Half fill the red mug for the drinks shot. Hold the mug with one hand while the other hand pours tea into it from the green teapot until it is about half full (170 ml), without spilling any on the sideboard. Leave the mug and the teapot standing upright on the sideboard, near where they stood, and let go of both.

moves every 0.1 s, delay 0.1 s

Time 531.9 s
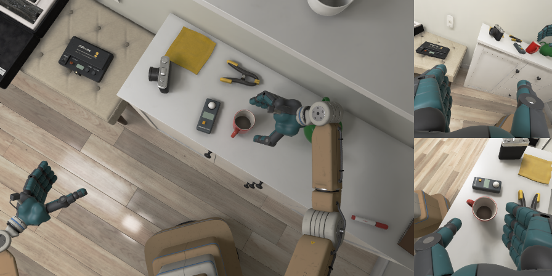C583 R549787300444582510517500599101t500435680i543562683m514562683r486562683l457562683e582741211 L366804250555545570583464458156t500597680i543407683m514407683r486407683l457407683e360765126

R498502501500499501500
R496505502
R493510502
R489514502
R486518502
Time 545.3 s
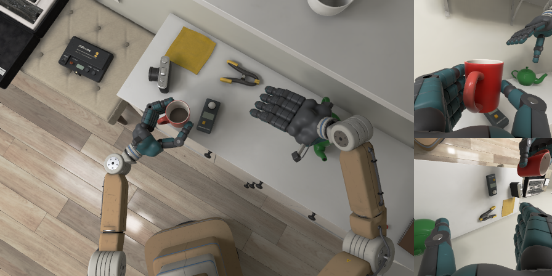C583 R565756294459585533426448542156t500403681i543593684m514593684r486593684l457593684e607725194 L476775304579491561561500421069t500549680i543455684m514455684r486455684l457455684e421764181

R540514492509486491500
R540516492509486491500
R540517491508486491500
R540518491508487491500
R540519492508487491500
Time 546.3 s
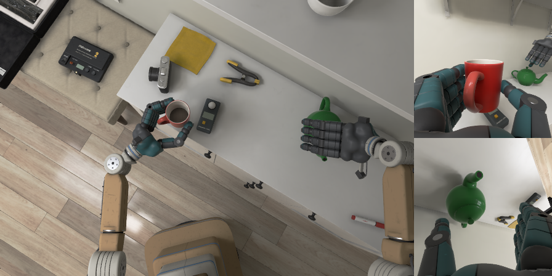C583 R610779286468586539406474480156t500404681i543593684m514593684r486593684l457593684e617720178 L476775304579491561561500421069t500549680i543455684m514455684r486455684l457455684e421764181

R525516493505492493500
R517510495503495495500
R509504497502497497500
hold
R500497498
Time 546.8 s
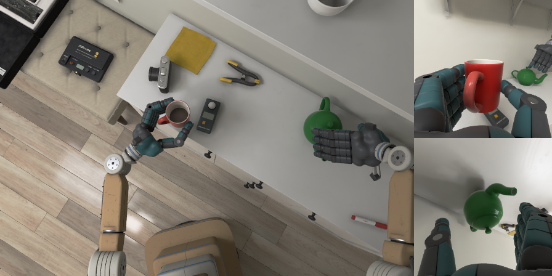C583 R619785285470587540406482469156t500404681i543593684m514593684r486593684l457593684e617722177 L476775304579491561561500421069t500549680i543455684m514455684r486455684l457455684e421764181

hold
hold
R499498498
R498501499
R496506501
R494513505
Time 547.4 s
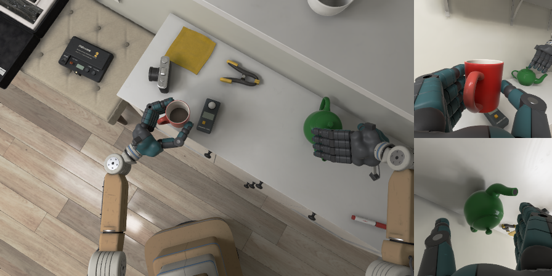C583 R618787286471587540406483470156t500404681i543593684m514593684r486593684l457593684e616723178 L476775304579491561561500421069t500549680i543455684m514455684r486455684l457455684e421764181

R492519508
R491523509
R491524510
R491522509
R492517507
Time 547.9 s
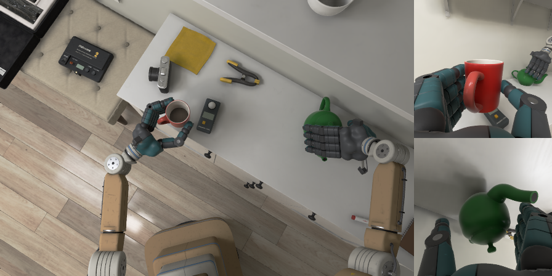C583 R614800292470587540406482469156t500404681i543593684m514593684r486593684l457593684e608734185 L476775304579491561561500421069t500549680i543455684m514455684r486455684l457455684e421764181

R494512505
R496507502
R497502500
R499499499
hold
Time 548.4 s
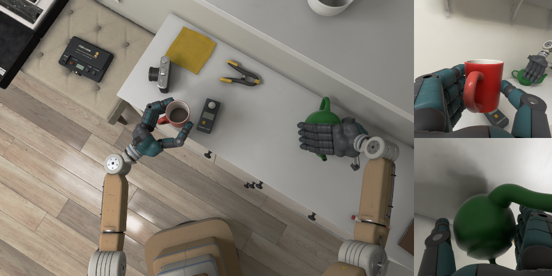C583 R613805294471587540406482470156t500404681i543593684m514593684r486593684l457593684e605737188 L476775304579491561561500421069t500549680i543455684m514455684r486455684l457455684e421764181

hold
Rt500503500i500497500m500497500r500497500l500497500
Rt500508500i500492500m500492500r500492500l500492500
Rt500511500i500488500m500488500r500488500l500488500
Rt500510499i500489500m500489500r500489500l500489500
Rt500509499i500489500m500489500r500489500l500489500
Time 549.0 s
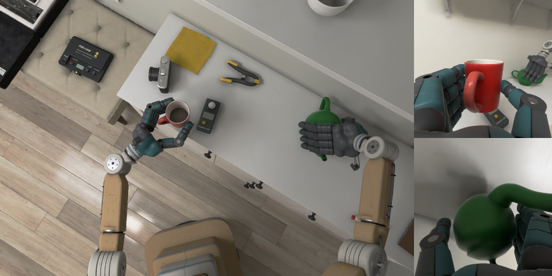C583 R612805294471587540406482470146t500412682i543584684m514584684r486584684l457584684e605737188 L476775304579491561561500421069t500549680i543455684m514455684r486455684l457455684e421764181

Rt500509499i500489500m500489500r500503500l500489500
Rt500510499i500489500m500502500l500489500
Rt500497500i500489500l500489500 L500497498
Rt500496500
hold
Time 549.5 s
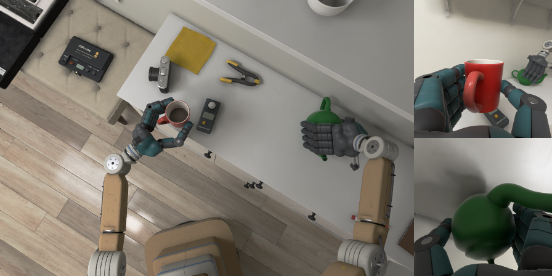C583 R612805294470587540406482470135t500418680i543578684m514578684r486578684l457578684e605737188 L476775304579491561561500421069t500549680i543455684m514455684r486455684l457455684e421764181

hold
hold
hold
Rt500501501i500501500m500501500r500501500l500501500
Rt500509502i500497500m500497500r500497500l500498500
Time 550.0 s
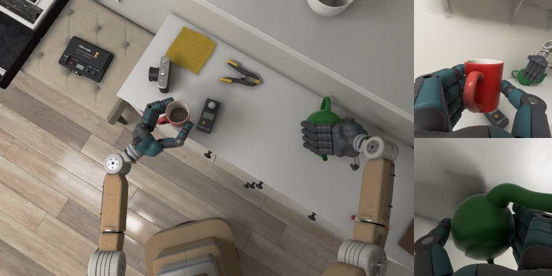C583 R612805294471587540406482470137t500415680i543577684m514577684r486577684l457577684e605737188 L476775304579491561561500421069t500549680i543455684m514455684r486455684l457455684e421764181

Rt500517503i500494501m500494501r500494501l500494501
Rt500522503i500491501m500491501r500491501l500491501
Rt500519503
Ri500491501m500489501r500489501l500491501
Rt500518503
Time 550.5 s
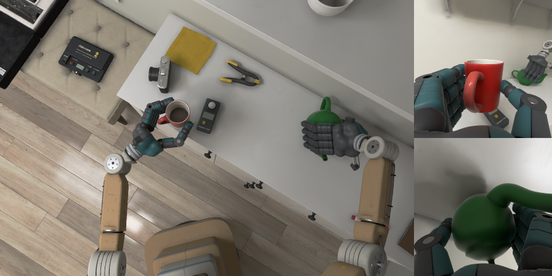C583 R612805294470587540406482470131t500420681i543577684m514577684r486577684l457577684e605737188 L476775304579491561561500421069t500549680i543455684m514455684r486455684l457455684e421764181

hold
Rr500490502
R500494497
R500491497
R499486498
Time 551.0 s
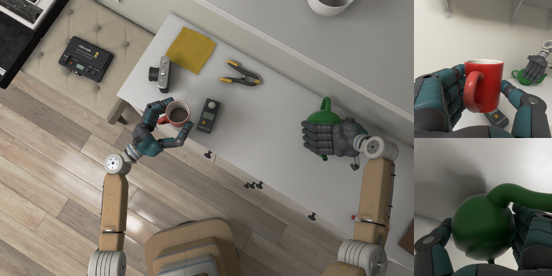C583 R613805294471587540406482470131t500420681i543577683m514577683r486577683l457577683e606737188 L476775304579491561561500421069t500549680i543455684m514455684r486455684l457455684e421764181

R498481499
R498479498
R500480497
R500485497
R500491498
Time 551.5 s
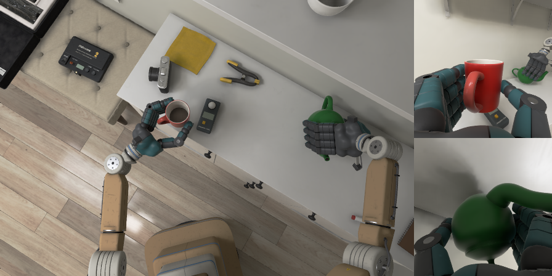C583 R613799294471587540406483470131t500420681i543577683m514577683r486577683l457577683e608734186 L476775304579491561561500421069t500549680i543455684m514455684r486455684l457455684e420764181

hold
hold
R499491497
R498488496
R494483494
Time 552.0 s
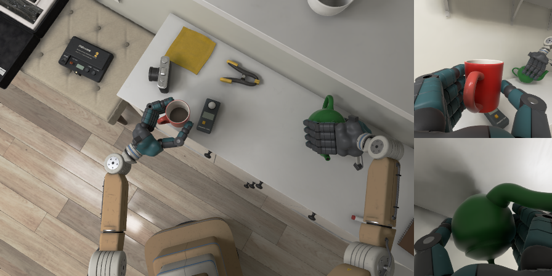C583 R612798294471587540406483470131t500420681i543577683m514577683r486577683l457577683e608734186 L476775304579491561561500421069t500549680i543455684m514455684r486455684l457455684e420764181

R489479492500501500500
R482474491
R476469492500502500500
R467468495500502500500
R461469498500502500500
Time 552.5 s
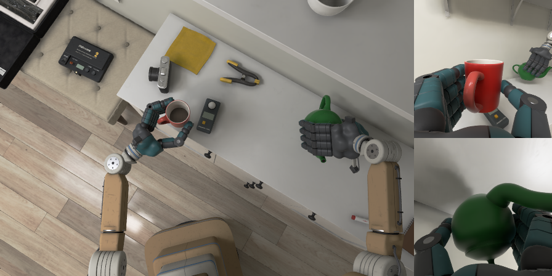C583 R603788292473587541405483473131t500420681i543577683m514577683r486577683l457577683e614728180 L476775304579491561561500421069t500549680i543455684m514455684r486455684l457455684e420764181

R457470502499502501500
R456472506499503501500
R455474510500503501500
R455475511500502500500
R454476513500502500500
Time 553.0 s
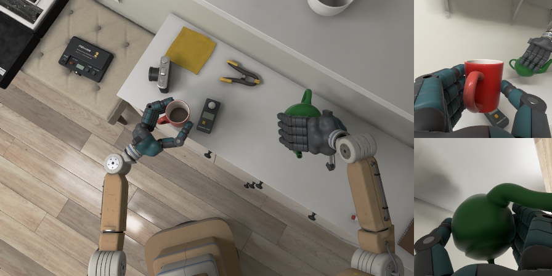C583 R579775296475587542404483479131t500420681i543577683m514577683r486577683l457577683e608732188 L476775304579491561561500421069t500549680i543455684m514455684r486455684l457455684e421764181

R454477515501503501500
R454477517501503501500
R455477517500503501500
R455478518500503501500 Lr500510498
R456478520501504500500
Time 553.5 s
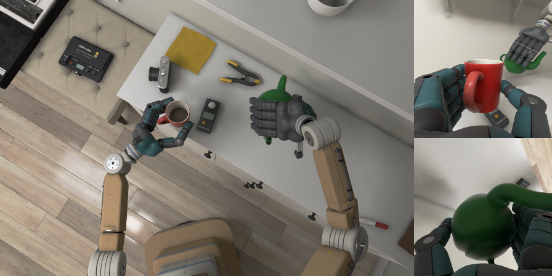C583 R554765307478587544403483485131t500420681i543577683m514577683r486577683l457577683e588741206 L476775304579491561561500421069t500549680i543455684m514455684r486455684l457455684e421764181

R456477521501504500500
R457477521501504500500
R458478522501504500500
R458478523501505501500
R458477524501505501500
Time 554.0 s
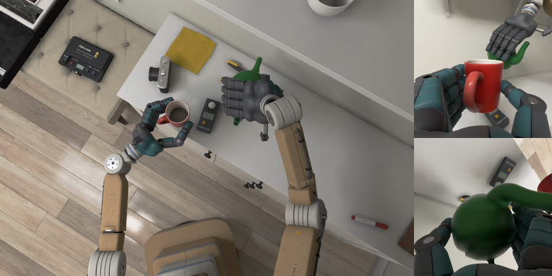C583 R531756321482587545402483493131t500420681i543577683m514577683r486577683l457577683e562739223 L476775304579491561561500421069t500549680i543455684m514455684r486455684l457455684e421765180

R460476524501505500500
R462476525501505500500
R463477524502506500500
R467479519503505499500
R472481513505504498500
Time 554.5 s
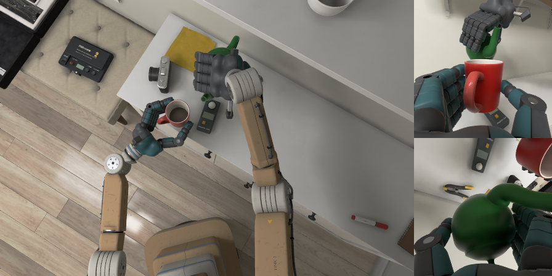C583 R509748336487587547401483504131t500420681i543577683m514577683r486577683l457577683e538726233 L476775304579491561561500421069t500549680i543455684m514455684r486455684l457455684e421765180

R479484506507503498500
R484488499508502497500
R490492494508501496500
R493494491507500497500
R496496491505500498500
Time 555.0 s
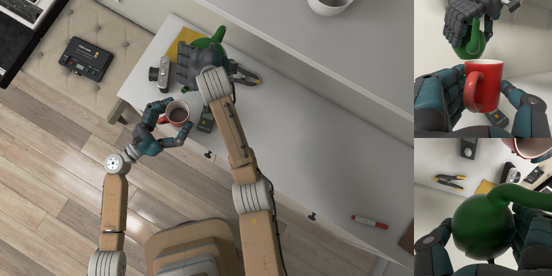C583 R500744339495582557401489506131t500420681i543577683m514577683r486577683l457577683e530730231 L476775304579491561561500421069t500549680i543455684m514455684r486455684l457455684e421765180

R497495493503500499500
hold
R499494497
Rt500517503m500489502r500489502
hold
